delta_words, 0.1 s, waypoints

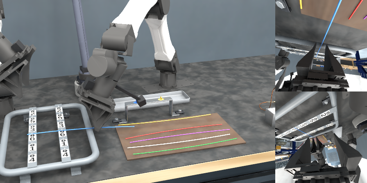R -343 394 959, 57 81 8, -3 -7 100, 75. L -122 483 895, -53 84 -12, 25 1 -97, 30. Camera 1377, -1 39 92, 100 2 0

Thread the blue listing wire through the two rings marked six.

R down 1 away 1 tipaway 0 L right 35 down 5 away 11 cw 1
